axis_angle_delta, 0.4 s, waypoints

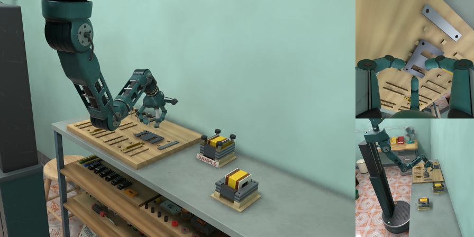R 517 186 84, 0 0 -100, -99 -16 0, 47, tips 0 -32 136, 28 16 137, -28 16 137. Base. Camera -315 -943 665, 61 71 -36, 77 -64 5

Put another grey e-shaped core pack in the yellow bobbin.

position: 0.0 -0.1 -5.1; rotation: 0.60 -0.06 -0.80 0.1; gripper: 4.8; thumb: 0.0 0.0 0.0; index: 0.0 0.0 0.0; middle: 0.0 0.0 0.0
base: 0.0 0.0 0.0
